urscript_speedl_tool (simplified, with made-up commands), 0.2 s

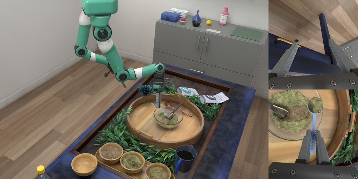R 191 1033 1367, 1 89 -46, -53 -38 -76, 11. L -43 1185 1861, 46 88 14, -29 0 96, 80. Base. Camera 1941, 2 56 83, 100 -4 0

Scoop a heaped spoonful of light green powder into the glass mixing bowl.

right: speedl(in_tool([0.003, -0.004, -0.002, -0.36, 0.01, -0.65]), a=5)
right: rq_move(254)
left: speedl(in_tool([0.000, 0.000, 0.000, 0.00, 0.00, 0.00]), a=5)
left: rq_move(0)
set_base([0.000, 0.000, 0.00])
